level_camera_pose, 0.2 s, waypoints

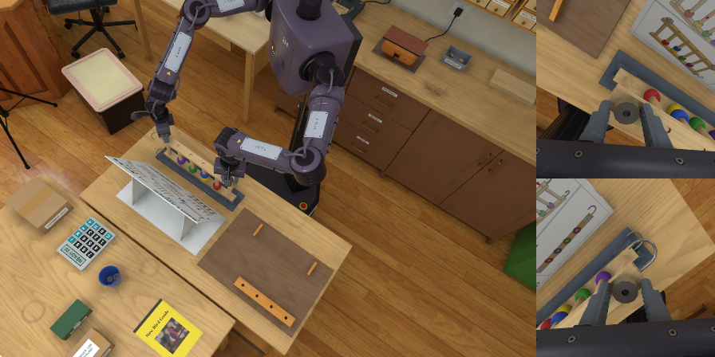R -296 1302 867, 1 100 0, -30 0 95, 37. L -29 1302 680, 0 100 0, -99 0 13, 37. Base. Camera 2326, 8 88 47, 100 -9 0
R426825467501600500470500595037 L493825420500600500401500513037 B500500500

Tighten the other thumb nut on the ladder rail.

R426825467501600501430500571037 L492825420500600500406500466037
